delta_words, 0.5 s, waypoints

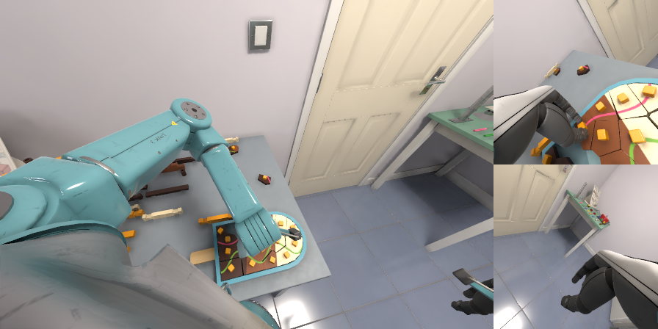R 473 458 34, 0 100 0, 91 0 42, 18, tips 16 24 125, 15 70 125, 7 44 74. L 18 506 229, 0 100 -1, 16 -1 -99, 6, tips 15 -30 124, 16 -58 126, 6 -44 69. Base. Head 32 46. Camera 552, 0 72 69, 100 0 0

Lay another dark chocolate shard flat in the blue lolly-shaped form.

R right 0 close 1t500500500i500500500m500500500 L left 17 up 31 away 76 cw 11 open 12t500506500i499488499m500501504 B500500500
